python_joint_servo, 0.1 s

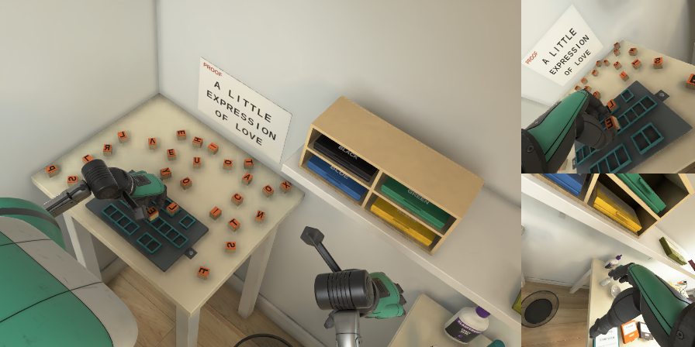R joints 82 30 -64 102 -132 95 -120, 544 -54 273, 0 0 -100, 100 0 0, 96, tips 15 -12 123, 21 106 124, 4 106 125, -13 107 122, -28 104 102. L joints -28 24 33 134 30 -74 13, 335 411 64, 1 -1 -100, -95 -30 0, 9, tips 15 -30 124, 15 -64 125, 7 -45 63, -10 -42 56, -22 -42 51. Torso joints 280. Base. Camera 132 -235 1060, 39 50 -77, 87 -47 13
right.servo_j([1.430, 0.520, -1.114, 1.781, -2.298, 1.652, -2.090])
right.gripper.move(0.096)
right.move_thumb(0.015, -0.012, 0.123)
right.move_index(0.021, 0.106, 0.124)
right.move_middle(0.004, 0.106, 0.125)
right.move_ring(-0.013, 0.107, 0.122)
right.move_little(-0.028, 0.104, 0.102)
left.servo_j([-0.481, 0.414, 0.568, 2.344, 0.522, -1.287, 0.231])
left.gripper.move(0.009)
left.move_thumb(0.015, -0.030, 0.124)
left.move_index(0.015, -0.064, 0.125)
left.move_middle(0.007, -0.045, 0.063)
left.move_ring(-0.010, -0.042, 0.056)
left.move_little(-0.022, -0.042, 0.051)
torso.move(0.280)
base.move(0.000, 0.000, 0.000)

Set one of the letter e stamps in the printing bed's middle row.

left.servo_j([-0.463, 0.388, 0.548, 2.318, 0.431, -1.292, 0.298])
left.gripper.move(0.000)
left.move_thumb(0.016, -0.043, 0.120)
left.move_index(0.017, -0.051, 0.122)
